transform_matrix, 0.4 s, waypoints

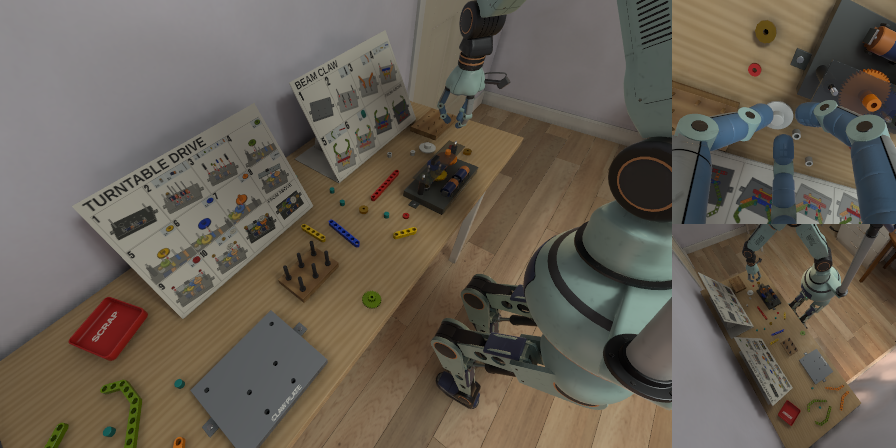R 381 -249 847, 1 -1 -100, 15 99 -1, 22, tips 0 -19 146, 17 10 147, -17 9 147. Base. Camera 95 562 1355, 46 -46 -76, -76 -65 -6
matrix: -0.989 0.150 0.012 0.381 0.150 0.989 -0.007 -0.249 -0.013 -0.005 -1.000 0.847; gripper: 0.022; thumb: 0.000 -0.019 0.146; index: 0.017 0.010 0.147; middle: -0.017 0.009 0.147
base: 0.000 0.000 0.000

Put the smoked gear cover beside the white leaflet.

matrix: -0.999 0.033 0.000 0.363 0.033 0.999 -0.001 -0.134 0.000 -0.001 -1.000 0.848; gripper: 0.023
